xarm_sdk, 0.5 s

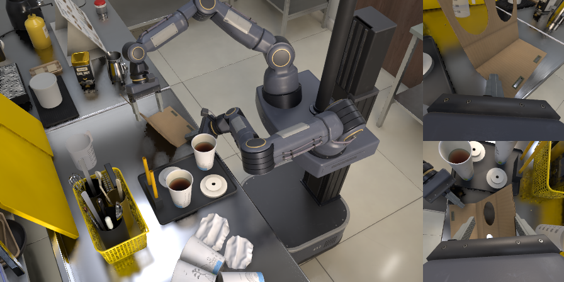R 601 -188 972, 3 44 -90, 96 24 15, 85. L 475 -152 818, 68 -47 -56, -57 -82 -1, 0. Base. Camera 832 863 2009, -27 -60 -75, -90 43 -2
right.set_servo_cartesian([601.3, -188.2, 972.2, 170.6, -24.4, 108.0])
right.set_gripper_position(659)
left.set_servo_cartesian([474.6, -152.4, 817.5, -179.4, -55.6, -35.5])
left.set_gripper_position(0)
base.move(0.0, 0.0, 0.0)

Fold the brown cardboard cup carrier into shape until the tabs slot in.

right.set_servo_cartesian([546.0, -203.0, 987.6, 171.0, -25.0, 107.8])
right.set_gripper_position(154)
left.set_servo_cartesian([474.2, -151.3, 808.2, -179.5, -54.2, -35.3])
base.move(0.1, -0.1, 0.0)
